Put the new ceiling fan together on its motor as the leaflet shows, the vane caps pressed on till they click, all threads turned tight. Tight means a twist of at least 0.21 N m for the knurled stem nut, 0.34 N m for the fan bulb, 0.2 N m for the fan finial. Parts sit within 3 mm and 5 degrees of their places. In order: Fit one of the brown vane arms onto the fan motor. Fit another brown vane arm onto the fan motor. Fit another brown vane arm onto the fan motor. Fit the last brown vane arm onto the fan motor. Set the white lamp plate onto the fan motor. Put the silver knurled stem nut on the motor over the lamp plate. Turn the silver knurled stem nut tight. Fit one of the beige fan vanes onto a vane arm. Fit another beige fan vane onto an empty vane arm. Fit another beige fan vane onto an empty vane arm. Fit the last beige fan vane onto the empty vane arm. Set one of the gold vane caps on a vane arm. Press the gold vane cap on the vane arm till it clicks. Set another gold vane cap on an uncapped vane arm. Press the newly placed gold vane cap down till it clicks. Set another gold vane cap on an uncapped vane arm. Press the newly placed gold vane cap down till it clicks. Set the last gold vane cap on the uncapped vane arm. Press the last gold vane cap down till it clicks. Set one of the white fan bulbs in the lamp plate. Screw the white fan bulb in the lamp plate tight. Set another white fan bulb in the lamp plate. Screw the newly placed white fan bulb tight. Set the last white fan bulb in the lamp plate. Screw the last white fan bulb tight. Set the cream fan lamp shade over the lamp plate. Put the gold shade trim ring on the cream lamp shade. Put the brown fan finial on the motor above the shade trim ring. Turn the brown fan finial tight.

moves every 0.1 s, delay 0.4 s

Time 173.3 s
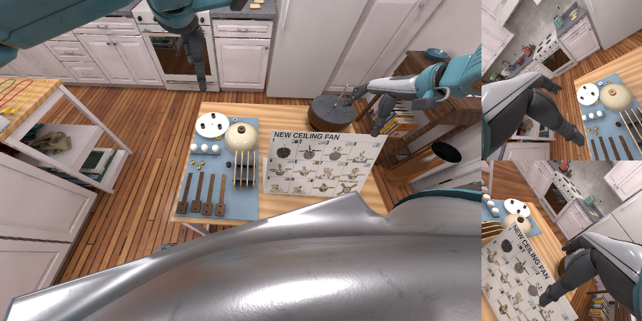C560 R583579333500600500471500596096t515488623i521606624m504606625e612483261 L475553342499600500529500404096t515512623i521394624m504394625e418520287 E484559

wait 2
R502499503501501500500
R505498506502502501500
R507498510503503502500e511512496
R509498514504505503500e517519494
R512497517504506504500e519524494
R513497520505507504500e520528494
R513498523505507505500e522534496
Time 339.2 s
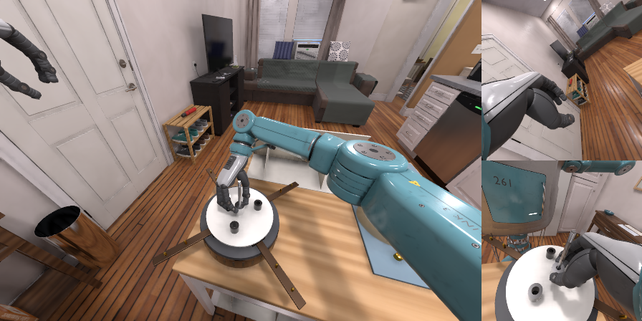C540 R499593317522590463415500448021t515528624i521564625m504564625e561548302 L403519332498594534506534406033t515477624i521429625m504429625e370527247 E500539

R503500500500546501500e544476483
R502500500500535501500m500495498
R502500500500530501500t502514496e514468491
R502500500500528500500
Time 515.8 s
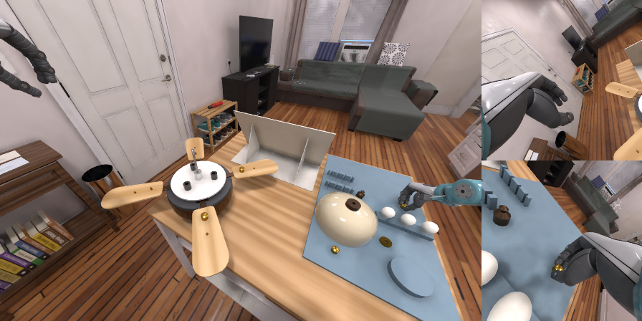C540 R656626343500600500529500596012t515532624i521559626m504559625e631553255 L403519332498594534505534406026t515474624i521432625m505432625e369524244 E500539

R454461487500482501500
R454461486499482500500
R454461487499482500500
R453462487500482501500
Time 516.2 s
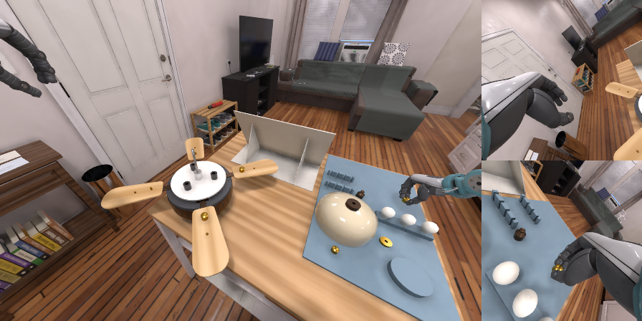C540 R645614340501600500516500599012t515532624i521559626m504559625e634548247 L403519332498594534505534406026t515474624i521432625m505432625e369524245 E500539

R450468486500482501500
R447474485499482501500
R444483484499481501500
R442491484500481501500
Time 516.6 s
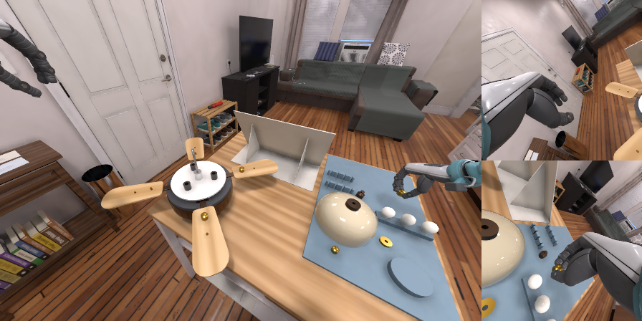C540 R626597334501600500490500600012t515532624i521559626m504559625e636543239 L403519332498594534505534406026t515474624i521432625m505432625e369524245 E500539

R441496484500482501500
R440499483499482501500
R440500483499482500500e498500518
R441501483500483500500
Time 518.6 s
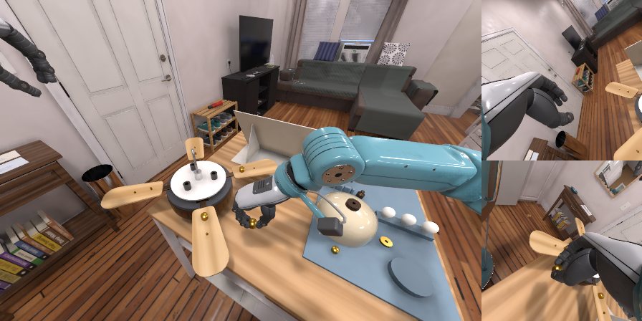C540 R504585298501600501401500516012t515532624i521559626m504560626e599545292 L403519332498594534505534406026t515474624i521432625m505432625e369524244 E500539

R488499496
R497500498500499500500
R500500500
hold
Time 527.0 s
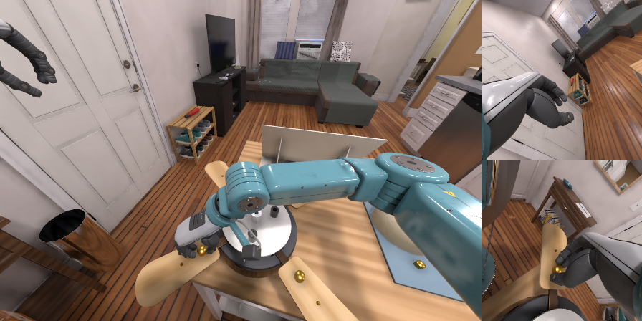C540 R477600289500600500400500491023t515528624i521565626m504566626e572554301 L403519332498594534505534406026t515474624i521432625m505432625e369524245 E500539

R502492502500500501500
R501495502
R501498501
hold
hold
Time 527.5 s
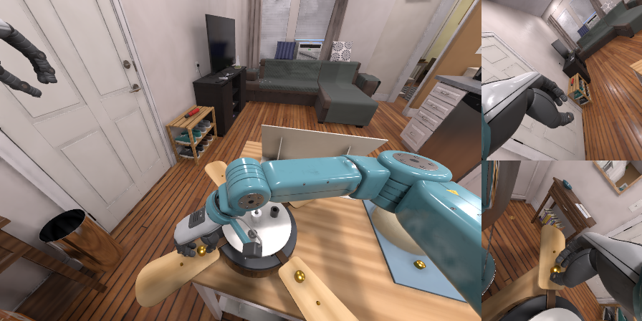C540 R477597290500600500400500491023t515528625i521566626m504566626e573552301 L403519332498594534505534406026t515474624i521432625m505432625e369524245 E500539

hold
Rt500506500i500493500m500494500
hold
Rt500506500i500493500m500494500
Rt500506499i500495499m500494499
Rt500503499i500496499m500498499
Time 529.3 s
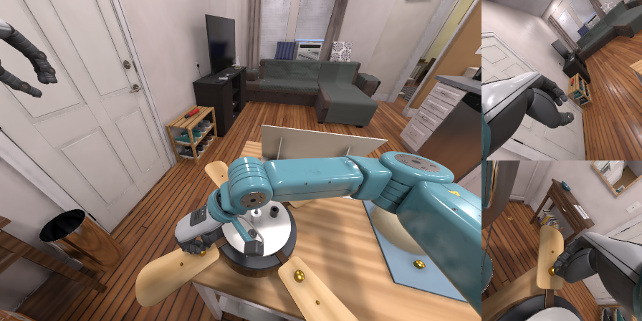C540 R477597290498600501400498491000t514542622i521550623m504552623e573553301 L403519332498594534505534406026t515474624i521432625m505432625e369524245 E500539

hold
R503518501
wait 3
R503507501t501500501i500504502m500501500
R506497501t501495501i500510502m500506500
R519491501t501488502i500516503m500511501
R536486501500498499500t500487501i500516501m500512500
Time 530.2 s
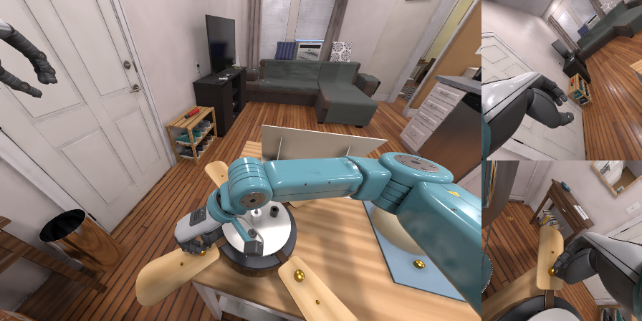C540 R477597290497600501400497491000t515540622i521549622m504555625e573554301 L403519332498594534505534406026t515474624i521432625m505432625e369524245 E500539

R553487502500497500500t500490501m500509501
R564490502500497500500i500505500m500504500
R570492502499497499500
R571492502499496499500e561492461
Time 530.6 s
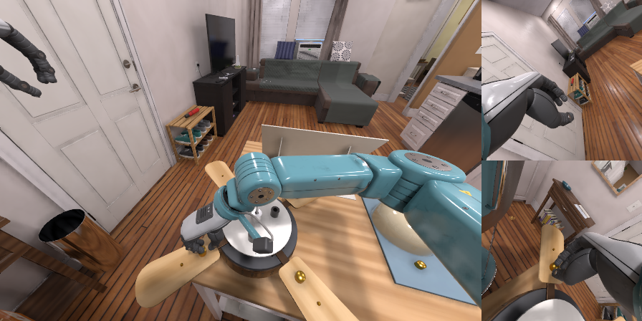C540 R485594290500600500401500490019t515531624i521563625m504564625e580551299 L403519332498594534505534406026t515474624i521432625m505432625e370524245 E500539

R570492502499496499500e557491455
R570491502500497499500
R571492502500497499500
R571495502499496499500
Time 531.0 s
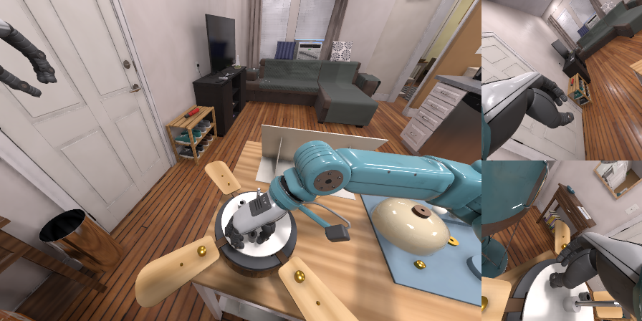C540 R509590291499600500401499486028t515526624i521569625m504568625e600550291 L403519332498594534505534406026t515474624i521432625m505432625e369524244 E500539

R571501503499496499500
R571507503499496499500
R570514502499496499500
R568520502500497499500
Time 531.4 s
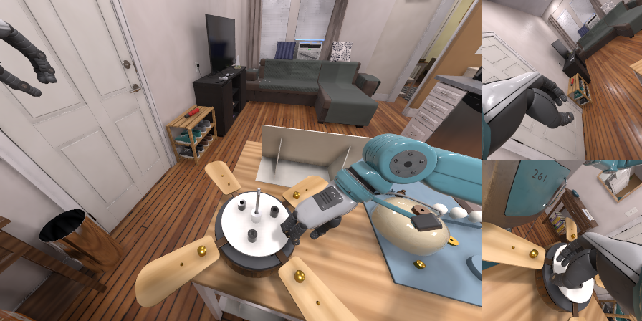C540 R543587293500600500402500481028t515525625i521569625m504568625e627547264 L403519332498594534505534406026t515474624i521432625m505432625e369524245 E500539

R568523503500497498500
R568524502500496498500
R568525502499496499500
R568525502499497499500
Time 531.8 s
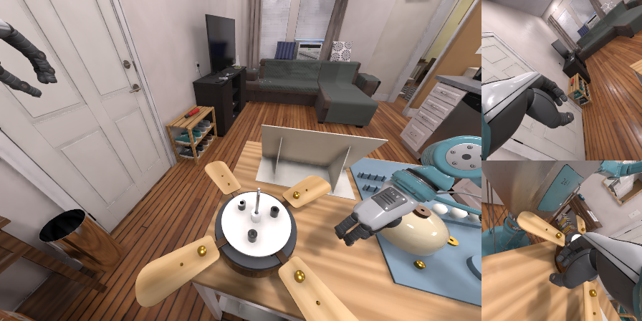C540 R569591294500600499403500476028t515525625i521569625m504568625e633545249 L403519332498594534505534406026t515474624i521432625m505432625e369524245 E500539

R567525502500497499500
R566525502500496498500
R561524502
R553522502500497499500
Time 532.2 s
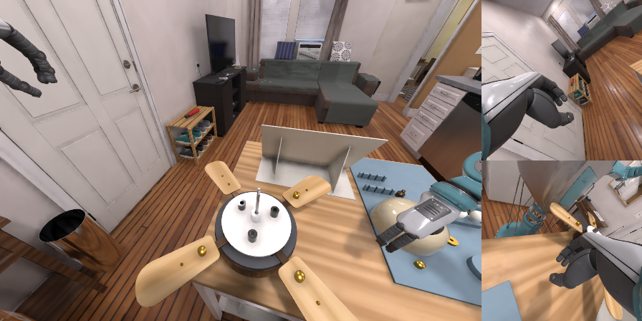C540 R601602295501600499404500471028t515525625i521569625m504568625e636544238 L403519332498594534505534406026t515474624i521432625m505432625e369524245 E500539

R534523501500498499500e497506513
R515523501
R504514501
hold
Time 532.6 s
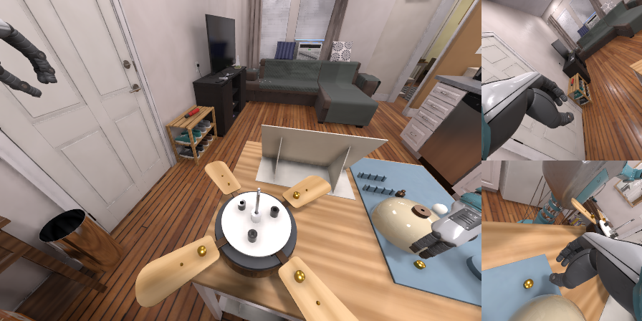C540 R626612296501600499406501467028t515525625i521568625m504568625e635547241 L403519332498594534505534406026t515474624i521432625m505432625e369524244 E500539

hold
hold
hold
R500506498
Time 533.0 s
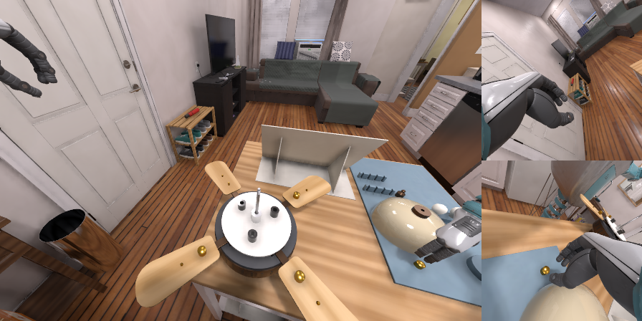C540 R630618296502600499406501466028t515525625i521568625m504568625e634548244 L403519332498594534505534406026t515474624i521432625m505432625e369524245 E500539

R500512495501500501500
R500519494
R500522495500499501500
R500521498
R500516499
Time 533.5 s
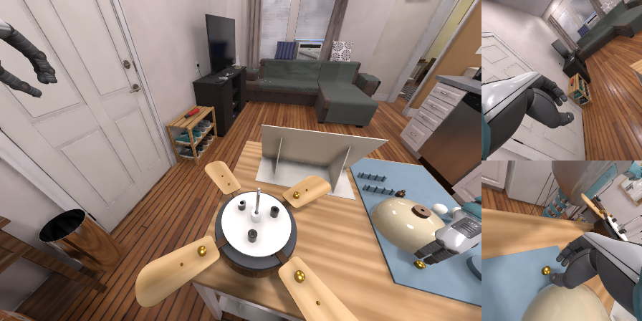C540 R630620295501600500406501466028t515525625i521568625m504568625e634549244 L403519332498594534505534406026t515474624i521432625m505432625e369524245 E500539

R500509500
hold
hold
hold
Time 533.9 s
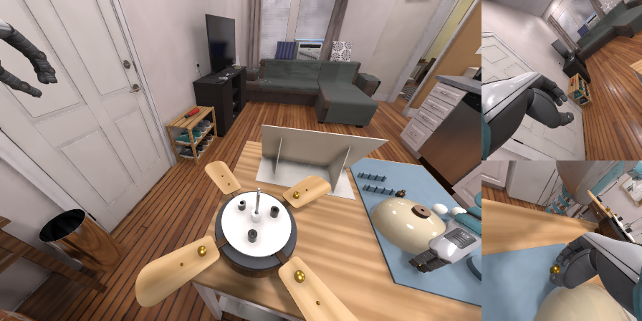C540 R630629293500600500406500465028t515525625i521568625m504568625e634551245 L403519332498594534505534406026t515474624i521432625m505432625e369524244 E500539

hold
Rt500506500i500495500m500495500
hold
Rt500506500i500495500m500495500
Rt500505500i500495500m500495500
Rt500505500i500495500m500495500
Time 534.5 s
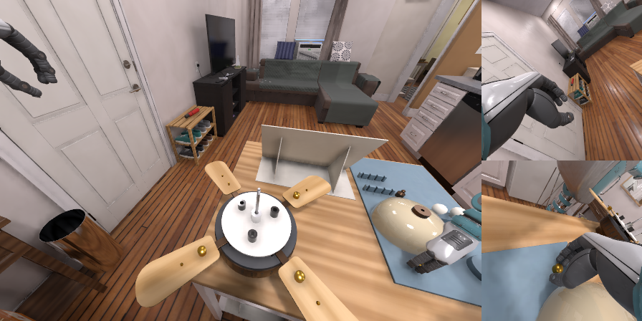C540 R630629293501600500406500465027t515526625i521568625m504567625e634552246 L403519332498594534505534406026t515474624i521432625m505432625e369524245 E500539

Rt500502500i500495500m500495500
Rt500502499i500498499m500500499
Rt500507498i500497499m500499499
Rt501512497i500495498m500499499
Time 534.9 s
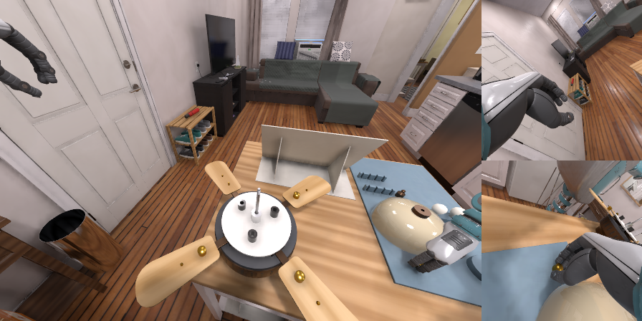C540 R630629294501600500406500465015t515532625i521562626m504561626e634552246 L403519332498594534505534406026t515474624i521432625m505432625e369524245 E500539

Rt501512496i500493498m500497499
Rm500496499
Ri499492498
R500498500m500495498
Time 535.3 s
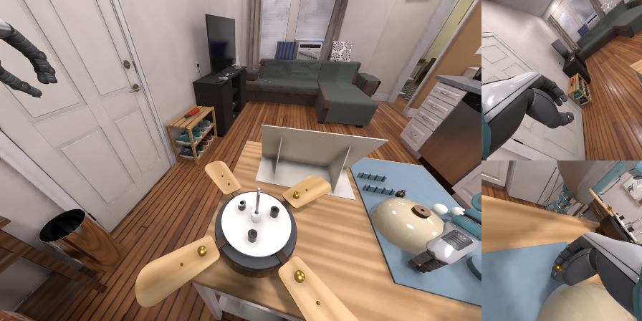C540 R630629293501600500406500465013t515533625i521561626m504561625e634552246 L403519332498594534505534406026t515474624i521432625m505432625e369524245 E500539

R499489500
R495479502
R481472507500502500500
R464469513500504500500
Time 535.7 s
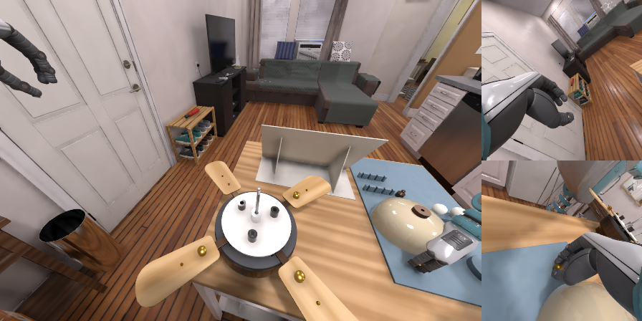C540 R630629293501600500406500465012t516534624i521561626m504561626e634552246 L403519332498594534505534406026t515474624i521432625m505432625e369524245 E500539

R452467518500504500500
R445466521500505500500
R443466521500505501500
R443465521500505501500
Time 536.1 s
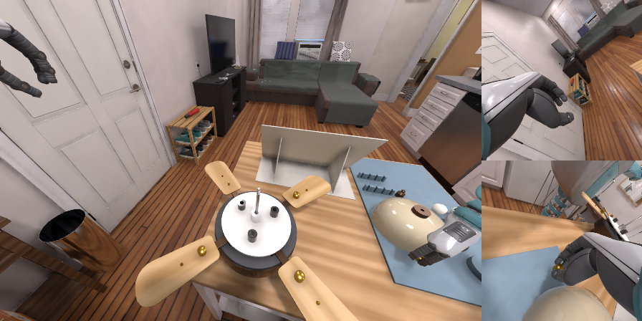C540 R622618296501600500405501468012t516534624i521560626m504560625e635548243 L403519332498594534505534406026t515474624i521432625m505432625e369524245 E500539

R443465521500505501500e494497523
R442465522500505501500
R443465522500505501500
R443467521500505501500
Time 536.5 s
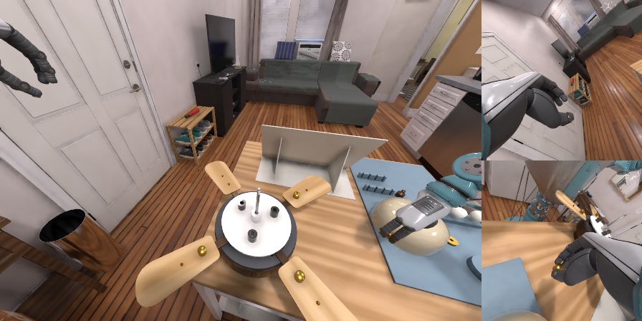C540 R598604305501600500403501474012t516534624i521560626m504560625e634547247 L403519332498594534505534406026t515474624i521432625m505432625e369524245 E500539

R441470522500506501500
R439476522500506501500e477495541
R437486524500505501500e472495542
R436495524500505500500e467498542
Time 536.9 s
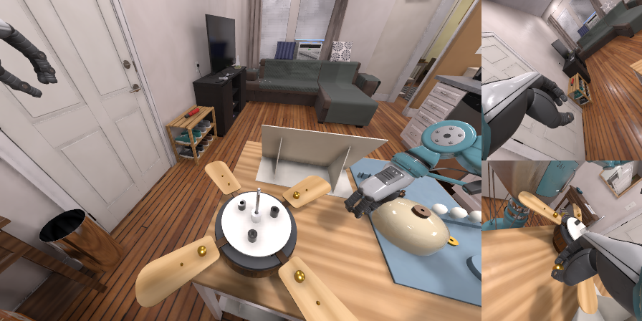C540 R577591313501600500402501480012t516534624i521560626m504560625e631547256 L403519332498594534505534406026t515474624i521432625m505432625e369524245 E500539

R435502524500505501500e463501540
R435506525501505501500e459502538
R435507525501505501500e454501536
R435508525501505500500e450500533
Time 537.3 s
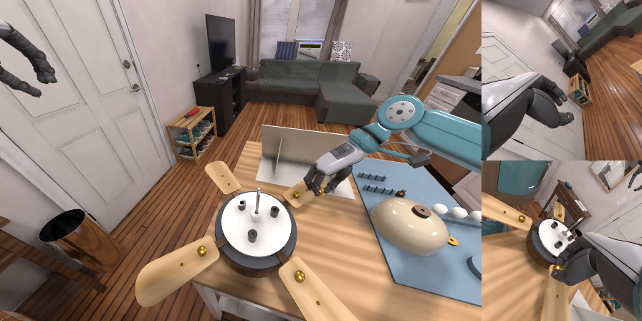C540 R547582324501600499401501489012t516534624i521560626m504560625e617545278 L403519332498594534505534406026t515474624i521432625m505432625e369524245 E500539

R435508525501505500500t500510497e446500529
R436508524500505501500e443501524
R441507523500505501500e445500518
R450508520501505500500
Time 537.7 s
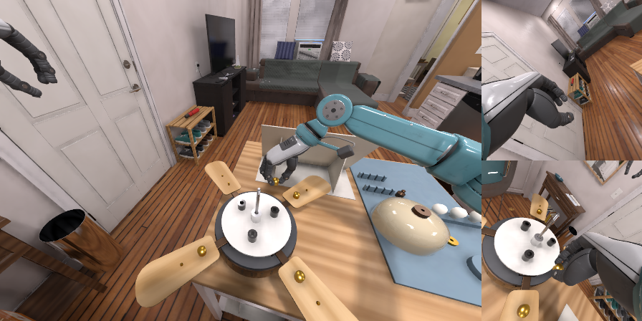C540 R519584334500600499400500496012t516534624i521560626m504560625e597545293 L403519332498594534505534406026t515474624i521432625m505432625e369524245 E500539

R468512513
R485515507
R497512503
hold
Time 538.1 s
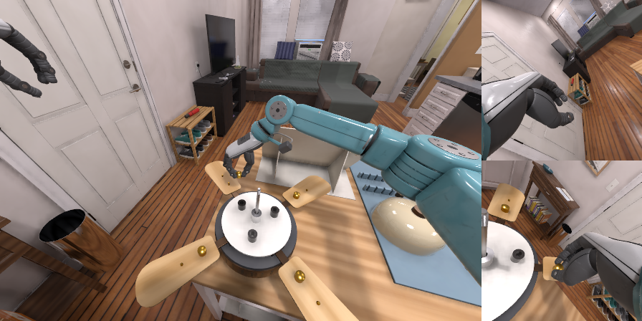C540 R494587343500600499400500503012t515534624i521560626m504560625e573545302 L403519332498594534505534406026t515474624i521432625m505432625e370524245 E500539

hold
hold
hold
Rt499509498i499492497
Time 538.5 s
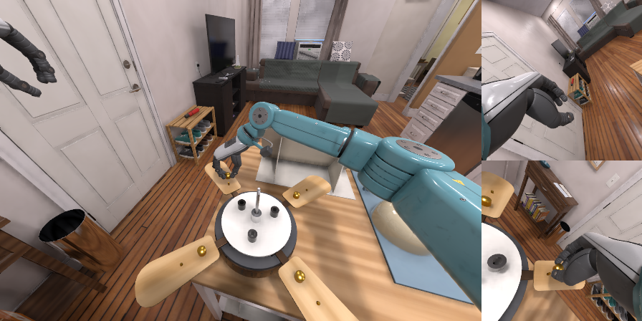C540 R489591344500600500400500504012t515534624i521560626m504560625e569547302 L403519332498594534505534406026t515474624i521432625m505432625e369524245 E500539

R500502500
R501504501500500501500
R501505501
R501505501499500501500t501511497i500494498
R500505500
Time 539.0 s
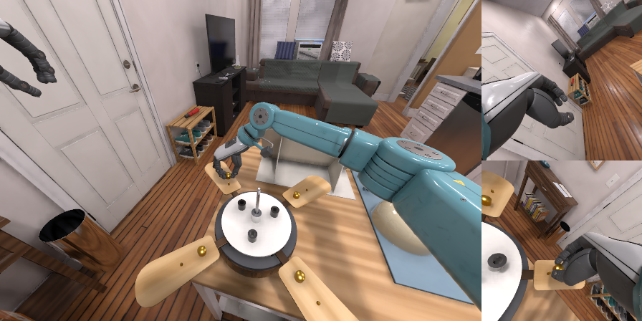C540 R490591344500600500400500504012t514533624i521559625m504560625e569547302 L403519332498594534505534406026t515474624i521432625m505432625e369524245 E500539

R500506500
R500506500
R500505500
R500505500
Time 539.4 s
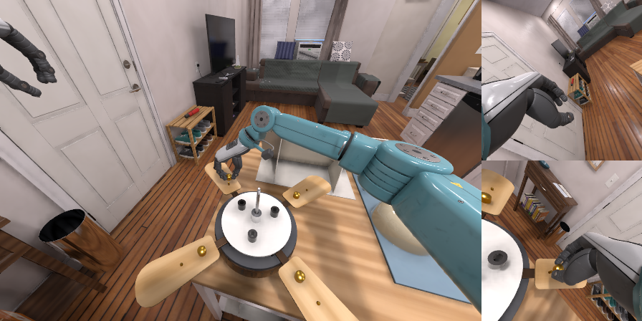C540 R490594345499600499400499504012t514533624i521559625m504560625e569549302 L403519332498594534505534406026t515474624i521432625m505432625e369524245 E500539

R500505500
R500505500
R500505500
R500505500
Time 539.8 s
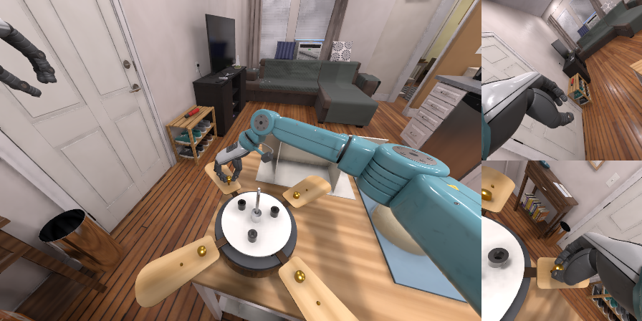C540 R490596345499600499400499504012t514533624i521559625m504560625e569550302 L403519332498594534505534406026t515474624i521432625m505432625e369524245 E500539

R500505500
R501505500
R501505500
hold
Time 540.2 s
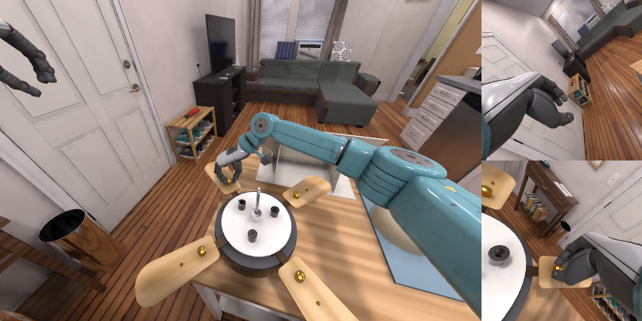C540 R490598345499600499400499504012t514533624i521559625m504560625e569551302 L403519332498594534505534406026t515474624i521432625m505432625e369524245 E500539

hold
hold
hold
hold
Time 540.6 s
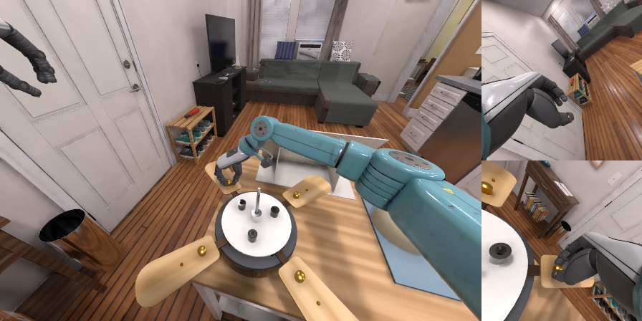C540 R490600345499600499400499504012t514533624i521559625m504560625e569552301 L403519332498594534505534406026t515474624i521432625m505432625e369524245 E500539

Rt501505499i500497499m501498499
Rt500499500i500499500m500499500
Ri500501500m500501500
Rt500498500i500501500m500502500
Rt500498500i500502500m500502500
Rt500497500i500503500m500503500
Rt500496500i500504500m500504500
Rt500497500
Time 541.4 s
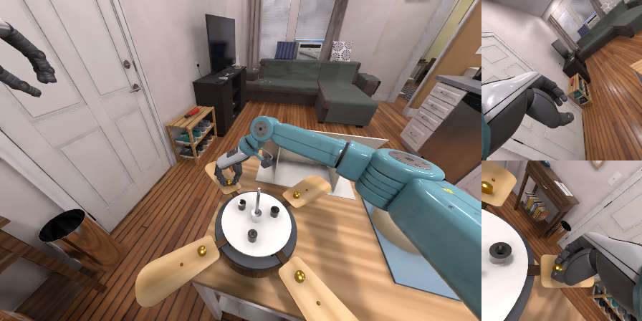C540 R490600345499600499400499504015t515532625i522561626m504562625e569552301 L403519332498594534505534406026t515474624i521432625m505432625e369524245 E500539

Rm500501500
hold
hold
Rt501500500
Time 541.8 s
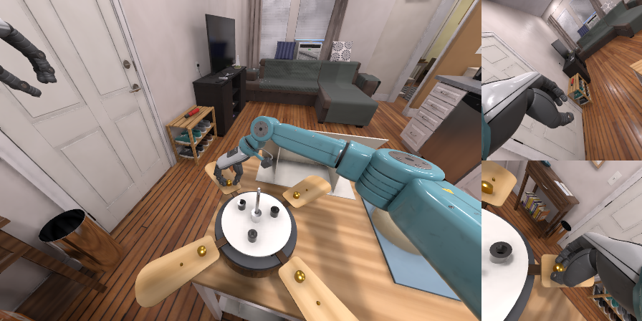C540 R490600345499600499400499504021t514529625i522565626m504565625e569552301 L403519332498594534505534406026t515474624i521432625m505432625e369524245 E500539

R500498500
R500494500
R500490501
R500489502
R500492502501500499500
hold
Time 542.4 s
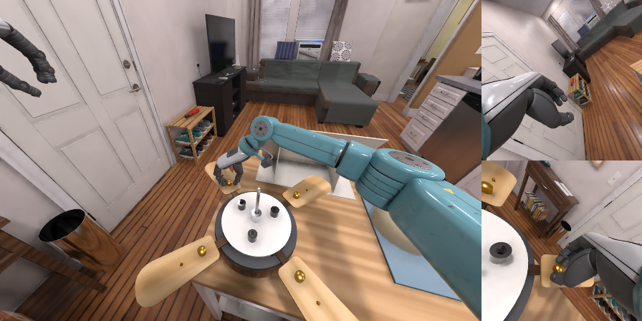C540 R490599345499600499400499504023t515528625i522566626m504566625e569552301 L403519332498594534505534406026t515474624i521432625m505432625e369524245 E500539

hold
hold
hold
hold
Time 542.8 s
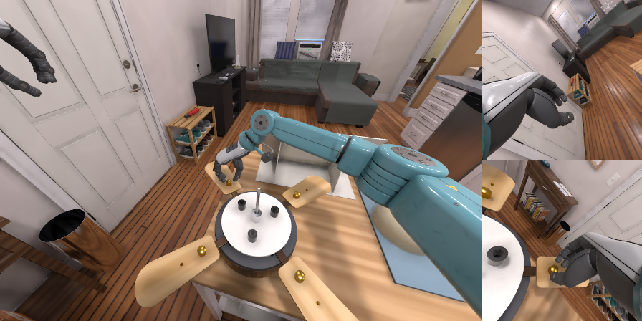C540 R490596345500600500400500504023t515528625i522566626m504566625e569550302 L403519332498594534505534406026t515474624i521432625m505432625e369524245 E500539

Rt500506500i499494500m501495500
hold
Ri500494500m500495500
Rt500505500i500494500m500495500
Rt500505500m500495500
Rt501509497i500493498m500497499
R500501500t500502500i500498500m500498500
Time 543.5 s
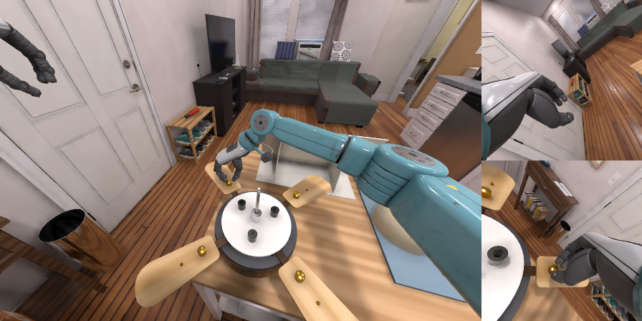C540 R490596345500600500400500504013t515533625i521560626m504561625e569550302 L403519332498594534505534406026t515474624i521432625m505432625e369524245 E500539

R500504500m500499500
R500506500
R500507500i500501500
R500510500
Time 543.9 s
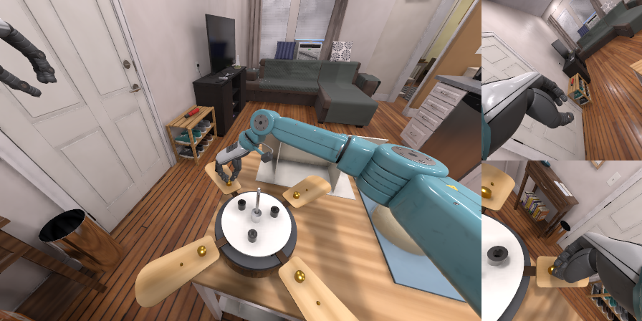C540 R490596345500600500400500504000t516540623i521554625m504557625e569550302 L403519332498594534505534406026t515474624i521432625m505432625e369524245 E500539

R501512500
R502514500
R502516499i500501500
R502517499
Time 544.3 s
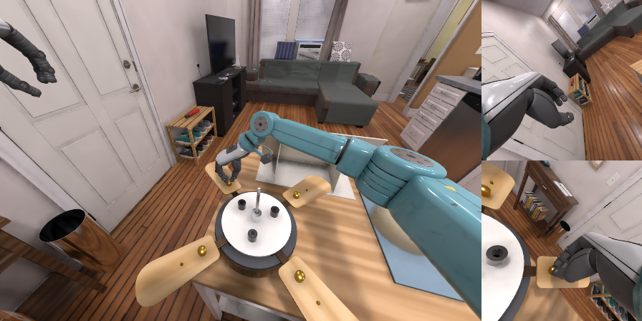C540 R490597346499600500400499504003t515538625i521555625m504556625e569551302 L403519332498594534505534406026t515474624i521432625m505432625e369524245 E500539

R502518499t499502499m500500501
R502518500
R502519500
R502520500
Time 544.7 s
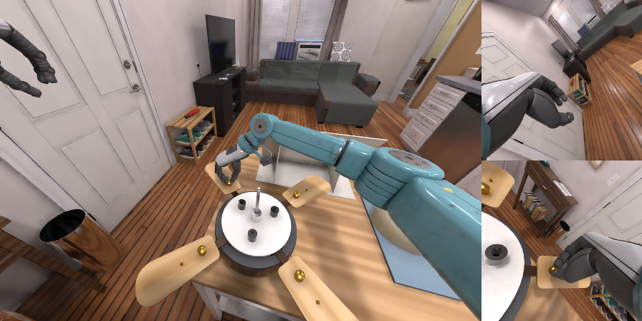C540 R489598346498600501400498504005t515537625i521556625m504556625e568552302 L403519332498594534505535406026t515474624i521432625m505432625e369524245 E500539

Rt501507498i500497499m500498499
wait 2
R502509500t500503500i500499500m500499500
R505500500499501498500t500500501i500500501m500500501
R515495499499505499500t500498500i500501500m500501500
R529492498500510500500t500497500i500501499m500501499
R545493497500516499500t500496500i499498498m500498497e548491489
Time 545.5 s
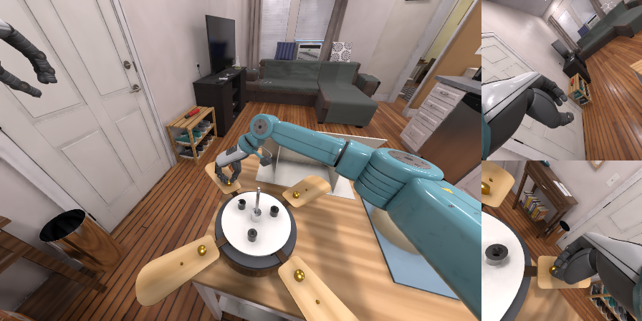C540 R489598346499600501400499504004t515537624i521556625m504556625e568552302 L403519332498594534505534406026t515474624i521432625m505432625e369524245 E500539

R558494496500520499500t500496500i499494497m501492495e557490483
R560495490499521500500t500491500i499499498m504495495e558492478
R559495488499521500500t500486500i500511500m505494494e554494474
R558496487499521500500t500484500i500516501m507492492e550493471
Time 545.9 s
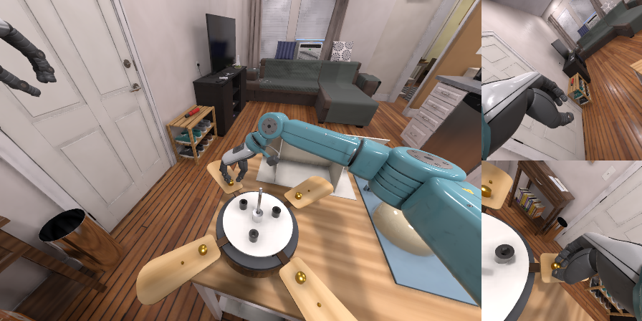C540 R500596345500600501402500518020t515535624i522567627m501573630e581550299 L403519332499594534505534406026t515474624i521432625m505432625e370524244 E500539

R558496488499521500500t500489500m507487492
R560497489499521500500m507479491
R564500491498522499500m504468492
R563500493499522500500m501485497
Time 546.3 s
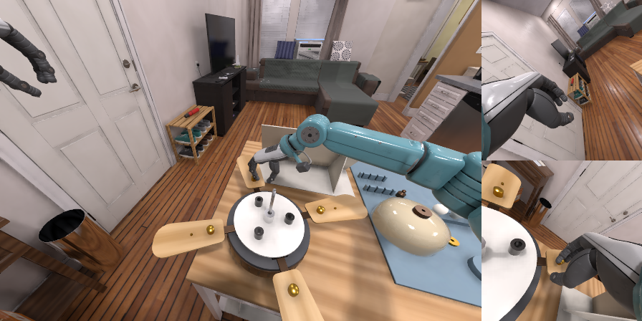C540 R525595344500600501413500549044t515522624i521570625m499592628e603547289 L403519332498594534505534406026t515474624i521432625m505432625e370524244 E500539

R559500496500522500500m499502504
R557499496500522499500m498506506e525494465
R557499495500522499500m498506504e520493468
R558499496500521499500
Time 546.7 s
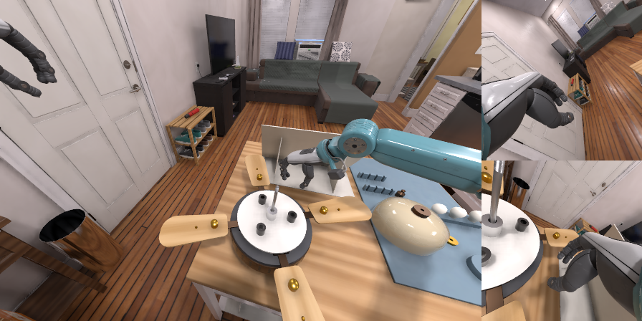C540 R546595342501600500430501571043t515517624i521577626m506571619e615546279 L403519332498594534505535406026t515474624i521432625m505432625e369524245 E500539

R558501496499521499500
R558502496499522500500
R557503495500522500500
R557505495500522499500
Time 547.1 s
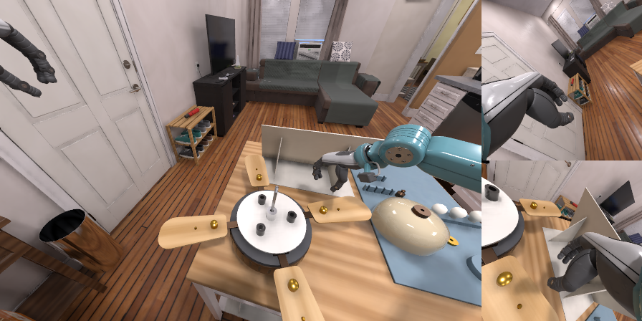C540 R574594340501600500460501591045t515517624i521577626m504577625e629544261 L403519332498594534505534406026t515474624i521432625m505432625e369524245 E500539

R557505496500522499500
R557505496500522499500
R557506496500522499500
R557506496500522499500
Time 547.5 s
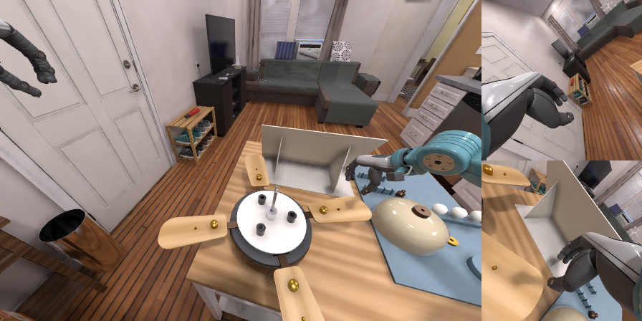C540 R599595338501600499491501600046t515517624i521577626m504577625e633544249 L403519332498594534505534406026t515474624i521432625m505432625e369524245 E500539

R557506496500522500500
R558505495500522500500
R557505495501521499500
R557506496500521499500
